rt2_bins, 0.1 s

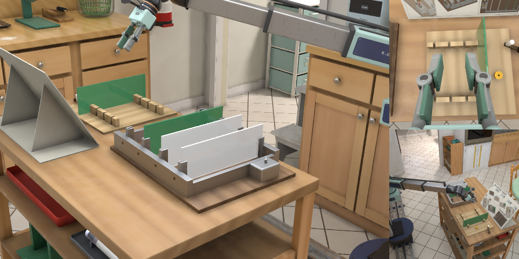R 807 -713 254, 67 0 -74, 0 -100 0, 30. Base. Camera 1719 788 688, -58 -71 -39, -78 63 1

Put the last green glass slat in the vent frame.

0 127 114 130 128 128 128 175 128 128 128
